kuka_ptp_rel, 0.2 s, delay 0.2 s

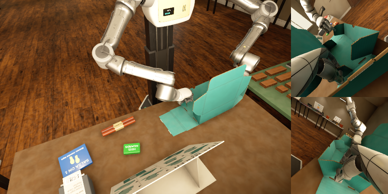R joints 40 50 -64 99 108 -45 -61, 504 -122 871, -12 25 -96, -3 97 25, 0, tips 18 41 122, 20 58 124, 7 47 80, -11 43 71. L joints 47 51 -80 103 66 -29 -28, 568 139 847, 18 1 -98, -7 100 0, 0, tips 19 -43 121, 20 -57 122, 7 -48 68, -11 -47 60. Torso joints 868. Base. Camera 1080 -537 1595, -68 21 -70, 37 93 -8

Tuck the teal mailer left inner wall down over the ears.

R: PTP_REL {A1 0.68, A2 -0.59, A3 -0.95, A4 -1.10, A5 -0.42, A6 1.51, A7 0.60}
R: SET_thumb({thumb_x 0.1, thumb_y 5.9, thumb_z -1.8})
R: SET_index({index_x 0.8, index_y -6.2, index_z -2.9})
R: SET_middle({middle_x 0.1, middle_y -0.5, middle_z -3.4})
R: SET_ring({ring_x 0.0, ring_y 0.0, ring_z -3.1})
L: PTP_REL {A1 -0.02, A2 -0.05, A3 -0.02, A4 -0.09, A5 0.02, A6 0.03, A7 -0.05}
